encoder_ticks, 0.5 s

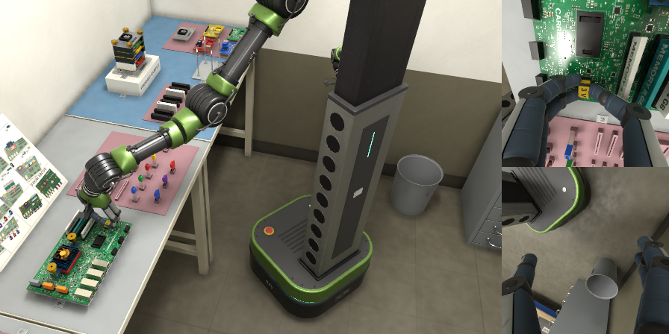R joints 35 19 31 -4 -109 -6, 293 -379 679, -26 18 -95, 83 -46 -31, 126, tips 0 -75 146, 12 74 147, -12 74 147. L joints 93 39 48 28 -69 119, 81 847 904, -10 -8 -99, 78 61 -13, 7, tips 0 11 143, 12 -14 146, -12 -13 146. Torso joints 715. Base. Camera -869 1043 2000, 57 -44 -70, -60 -80 2
2447,2268,2405,2006,810,1984,126,0,-75,146,12,74,147,-12,74,147,3108,2492,2590,2370,1260,3403,7,0,11,143,12,-14,146,-12,-13,146,715,0,0,2048

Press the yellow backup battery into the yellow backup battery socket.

2448,2267,2408,2006,808,1984,126,0,-75,146,12,74,147,-12,74,147,3113,2470,2662,2363,1210,3424,23,0,22,144,12,-23,146,-12,-23,146,715,0,0,2048
